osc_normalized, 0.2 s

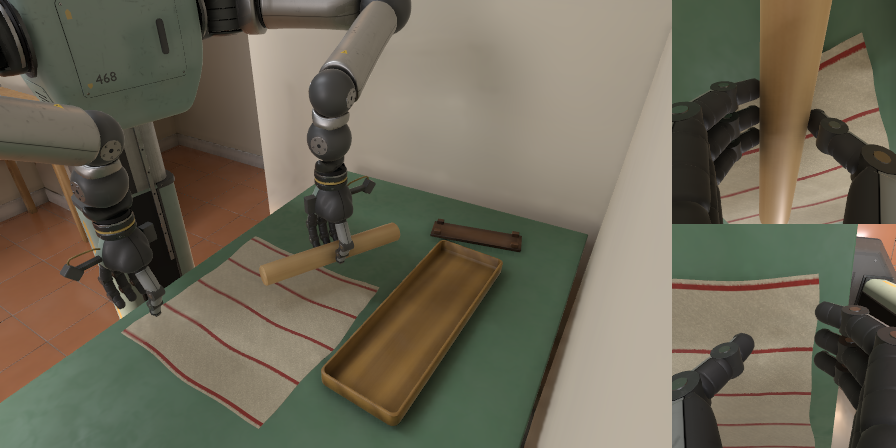R 304 -166 68, 1 0 -100, -99 -16 -1, 49, tips 0 -34 145, 23 33 146, 0 33 146, -23 33 146. L 460 161 75, 0 0 -100, 95 -31 0, 34, tips 0 26 144, 23 -25 146, 0 -25 146, -23 -25 146. Camera 966 -351 601, -59 60 -54, 73 69 -3

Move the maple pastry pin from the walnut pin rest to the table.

[0.000, -0.002, 0.000, 0.000, 0.000, 0.000, 0.21, 0.000, 0.000, 0.000, 0.000, 0.000, 0.000, 0.000, 0.000, 0.000, 0.000, 0.000, 0.000, -0.112, -0.244, -0.011, 0.008, 0.002, 0.166, 0.70, 0.000, 0.000, 0.000, 0.000, 0.000, 0.000, 0.000, 0.000, 0.000, 0.000, 0.000, 0.000]
